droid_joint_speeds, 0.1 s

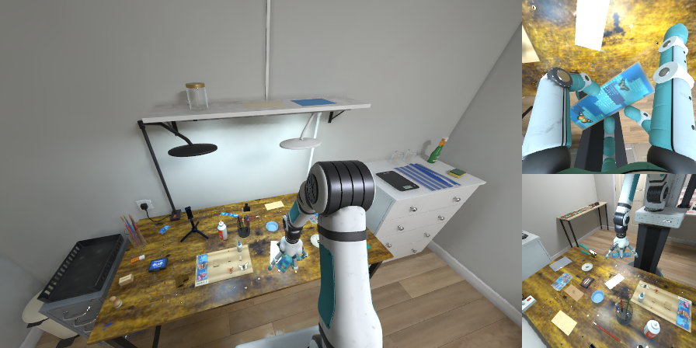R joints 6 28 126 -4 28 143, 465 -53 141, -3 -3 -100, -82 -57 4, 50, tips 0 -33 135, 105 -34 136, 19 27 134, -19 27 134, -105 -34 135. Torso joints 727. Base. Camera 29 171 943, 82 -15 -56, -18 -98 0

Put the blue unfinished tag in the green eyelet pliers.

[0.61, 0.17, -0.18, -0.21, 0.02, 0.39, 0.70, 0.000, 0.000, 0.000, 0.000, 0.000, 0.000, 0.000, 0.000, 0.000, 0.000, 0.000, 0.000, 0.000, 0.000, 0.000, 0.000, 0.000, 0.000, 0.00]
